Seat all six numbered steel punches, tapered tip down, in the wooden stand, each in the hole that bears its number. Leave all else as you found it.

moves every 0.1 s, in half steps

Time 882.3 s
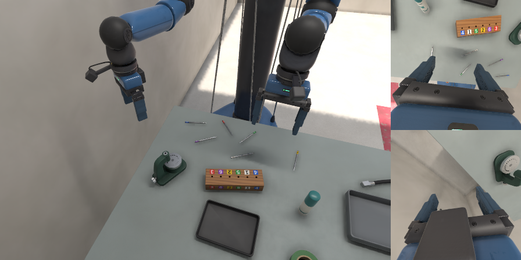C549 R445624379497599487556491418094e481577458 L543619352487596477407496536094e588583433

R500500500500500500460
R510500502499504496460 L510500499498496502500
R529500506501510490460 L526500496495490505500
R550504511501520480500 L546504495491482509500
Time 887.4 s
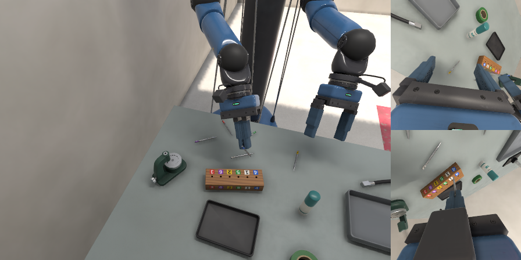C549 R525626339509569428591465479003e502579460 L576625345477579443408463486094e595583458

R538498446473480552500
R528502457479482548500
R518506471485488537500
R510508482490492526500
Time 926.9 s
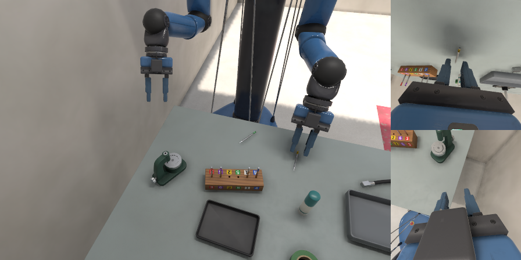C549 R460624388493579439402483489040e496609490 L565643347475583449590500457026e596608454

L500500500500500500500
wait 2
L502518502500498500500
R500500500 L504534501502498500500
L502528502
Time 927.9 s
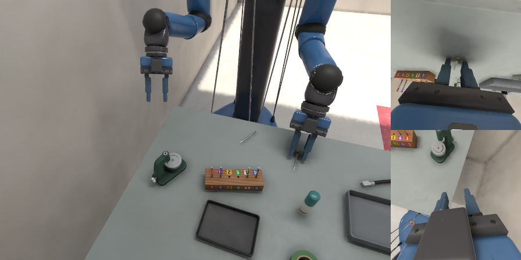C549 R460624388493579439402483489040e496609490 L565649347476583449590500457026e596608455

L500502500500500500474
hold
hold
hold
hold
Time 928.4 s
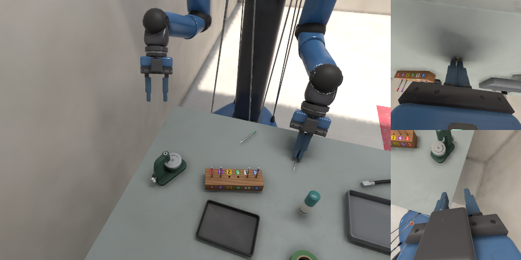C549 R460624388493579439402483489040e496609490 L565649347476583449590500457004e596608455

hold
hold
hold
L498486500495510493500
L496470499490522485500
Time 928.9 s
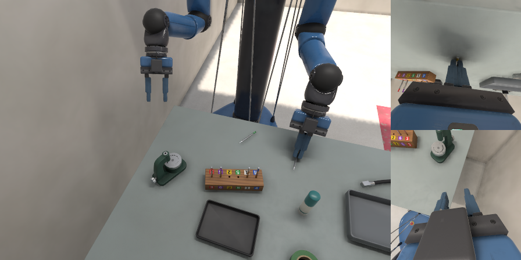C549 R460624388493579439402483489040e496609490 L565648347476583449589497455003e596608455

L485460494482538474500
L473456492474554463500
L458458490469562456500
L449462485468566450500
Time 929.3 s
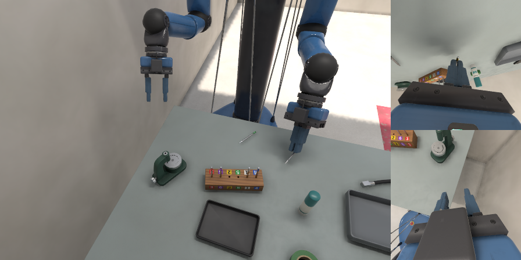C549 R460624388493579439402483489040e496609490 L559639346477579443561466429003e597608454

L441466483468566448500
L437470483468566448500
L435474483468564446500
L433476482467562444500
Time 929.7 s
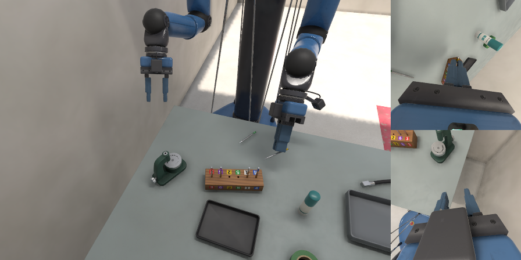C549 R460624388493579439402483489040e496609490 L546632342479573436500434425003e595609447

L431478482469560442500
L431480482469558440500
L430482480469558438500
L434484479470558436500
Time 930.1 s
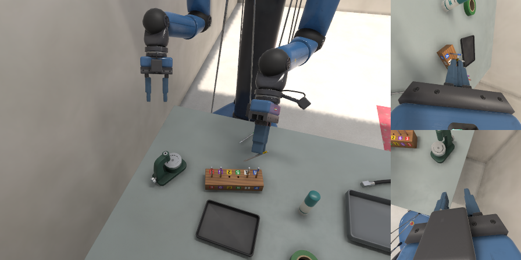C549 R460624388493579439402483489040e496609490 L530628337480567428439434456003e590609440

L439488481470556436500
L443492482470552436500
L453496483473548439500
L465500485478542445500
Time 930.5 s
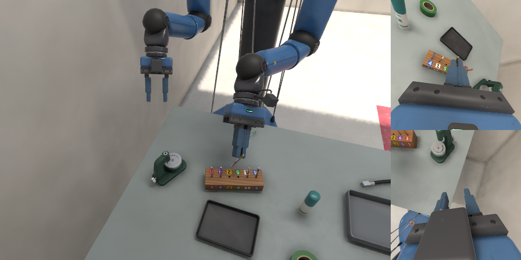C549 R460624388493579439402483489040e496609490 L517626333482560422405470499003e583608434

L478504487481532456500
L488508490487522468500
L493508493491514479500
L497506496494508489500
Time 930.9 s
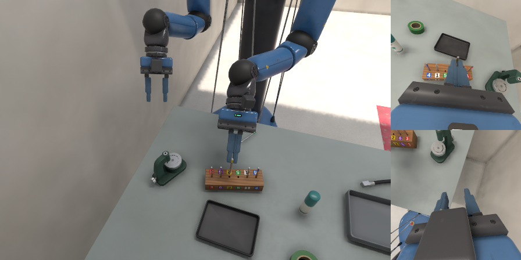C549 R460624388493579439402483489040e496609490 L514627330483557419402496519003e581607432

hold
hold
L500500500500500500500
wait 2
L500506502
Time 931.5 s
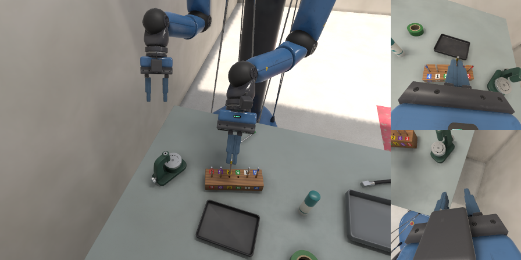C549 R460624388493579439402483489040e496609490 L514628330482556419402500521003e581607432

L501512504
L498514502
L498512500
L500514500
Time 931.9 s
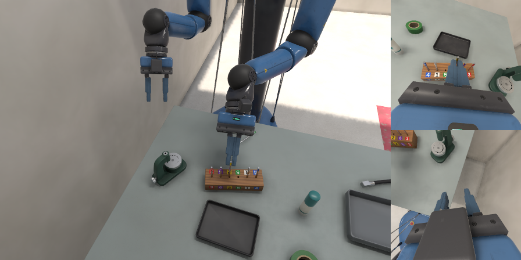C549 R460624388493579439402483489040e496609490 L513631330482556419402500521003e581607433

L500518500
L500520500
L500522502
L500518502
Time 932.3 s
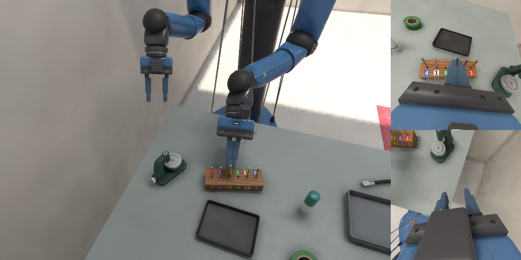C549 R460624388493579439402483489040e496609490 L513635330482556419402500521003e582607433

L500514500
hold
hold
hold
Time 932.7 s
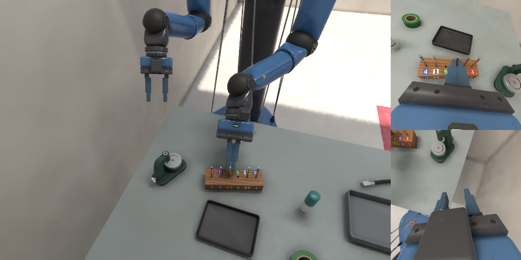C549 R460624388493579439402483489040e496609490 L513637330482556419402500521003e582607433

L500500500502500500510
hold
hold
hold
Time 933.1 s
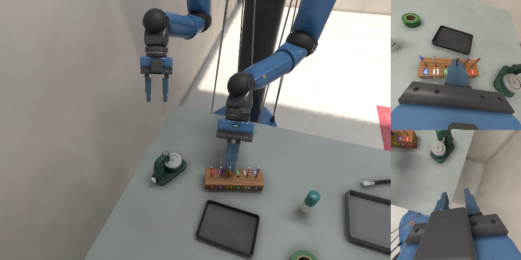C549 R460624388493579439402483489040e496609490 L513637330482556419402500521006e582607433

hold
hold
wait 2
L504488512503496508500
L507476523509490519500
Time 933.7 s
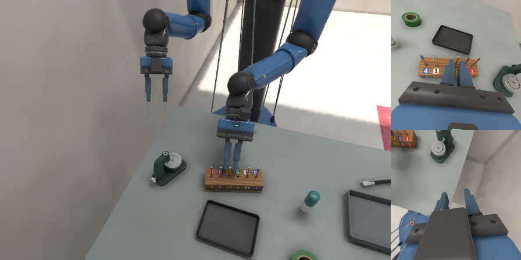C549 R460624388493579439402483489040e496609490 L514636331482557420402497520013e582607434

L511474533517480534500
L516476540523472549513
L521480543529464556500
L525486545533460560500
